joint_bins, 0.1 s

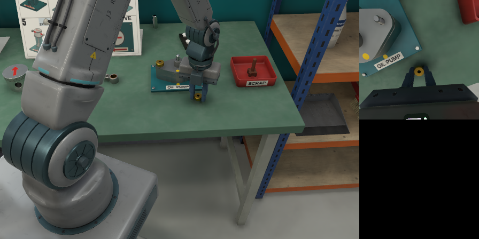R joints 7 37 -7 114 8 29 -25, 512 -99 20, 0 0 -100, 9 -100 0, 25. Torso joints 520. Base. Camera -134 -303 625, 64 26 -73, 38 -92 0

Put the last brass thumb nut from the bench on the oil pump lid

135 123 137 127 117 134 103 0 128 128 128 128
